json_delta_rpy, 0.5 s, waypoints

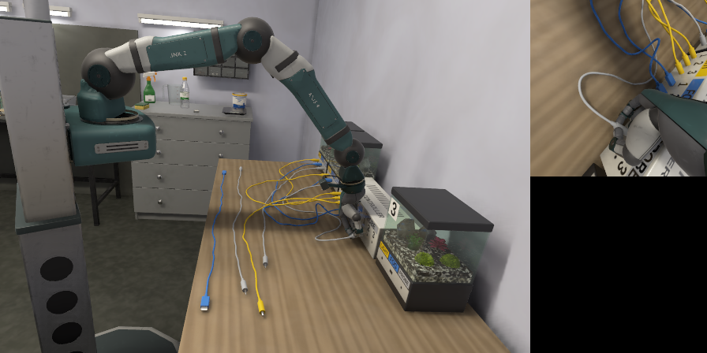R 582 -367 24, -8 -66 -75, 46 64 -61, 0, tips 15 36 105, 19 55 107, 6 46 63. Base. Camera -91 -897 491, 53 77 -35, 84 -54 8

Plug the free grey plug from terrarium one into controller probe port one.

{"arm": {"position": {"x": 3.0, "y": -2.1, "z": 0.2}, "rotation": {"roll": -0.1, "pitch": 0.1, "yaw": -0.1}, "thumb": {"thumb_x": 3.8, "thumb_y": 15.0, "thumb_z": -6.2}, "index": {"index_x": 3.6, "index_y": -17.1, "index_z": -14.0}, "middle": {"middle_x": 0.0, "middle_y": -1.0, "middle_z": -0.8}}}
